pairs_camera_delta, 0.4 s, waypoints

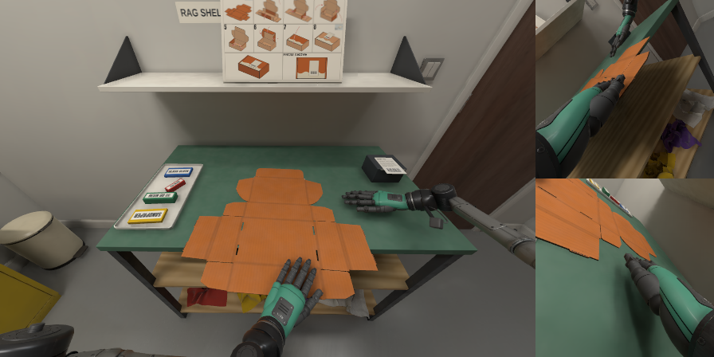R 367 141 659, -25 67 70, -85 -50 18, 29, tips 55 104 75, 26 141 100, 4 153 102, -18 145 97, -39 121 88. L 64 321 458, 13 52 84, -55 75 -38, 29, tips 55 -104 74, 26 -141 100, 4 -154 102, -18 -145 97, -40 -123 85. Base. Head 0 33. Camera 1321, 0 -77 -63

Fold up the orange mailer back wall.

R: position x=-17 y=-2 z=+3 rotation rx=+0.0 ry=-0.6 rz=-0.7 grip=+1 thumb thumb_x=+0 thumb_y=+0 thumb_z=+0 index index_x=+1 index_y=+2 index_z=-3 middle middle_x=+0 middle_y=+0 middle_z=+0 little little_x=-1 little_y=+2 little_z=-3 | L: position x=+0 y=+19 z=+15 grip=+1 thumb thumb_x=+0 thumb_y=+0 thumb_z=+0 index index_x=+1 index_y=-2 index_z=-2 middle middle_x=+0 middle_y=+0 middle_z=+0 ring ring_x=+0 ring_y=+1 ring_z=+1 little little_x=+0 little_y=+1 little_z=+1 | base forward=+0 left=+0 turn_left=+0.0
